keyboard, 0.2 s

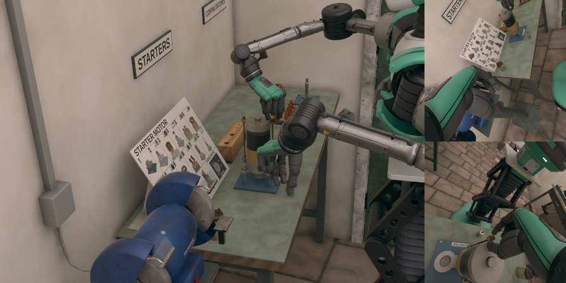R 152 714 1629, 1 100 0, 79 0 -61, 6, tips 15 31 124, 15 62 126, 6 43 73, -10 40 66, -21 39 60. L 123 613 1045, 0 100 1, 38 1 -92, 24, tips 15 -27 124, 23 -67 125, 6 -66 125, -10 -41 66, -21 -39 60. Base. Camera 956, -2 44 90, 100 5 0

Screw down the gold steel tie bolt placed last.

R> f1 w1 thumb 0 0 1
